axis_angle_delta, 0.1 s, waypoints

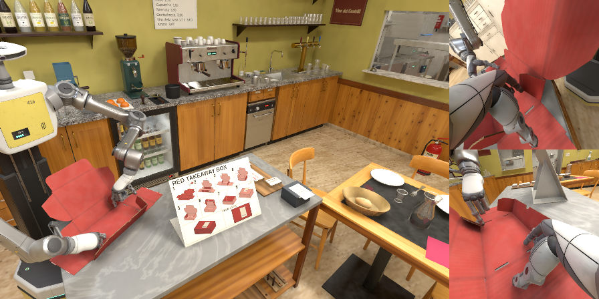R 604 -143 819, -47 44 -76, 72 70 -4, 50, tips 11 3 134, 17 93 136, 7 47 79, -11 44 70. L 544 106 840, 2 10 -100, 19 98 10, 70, tips 9 11 133, 17 -104 136, 7 -47 80, -11 -44 71. Base. Camera 1434 -615 1723, -36 79 -49, 90 43 3

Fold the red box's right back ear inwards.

right position: -0.2 0.0 -0.7; rotation: -0.17 -0.85 0.50 0.9; gripper: 5.0; thumb: 0.0 0.2 0.0; index: -0.1 0.3 0.0; middle: 0.0 0.0 0.0; ring: 0.0 0.0 0.0
left position: 2.1 -0.7 1.4; rotation: 0.82 0.20 -0.54 0.2; gripper: 7.0; thumb: 0.0 -0.1 0.0; index: 0.0 0.1 0.0; middle: 0.0 0.1 0.0; ring: 0.0 0.0 0.0
base: 0.0 0.0 0.0
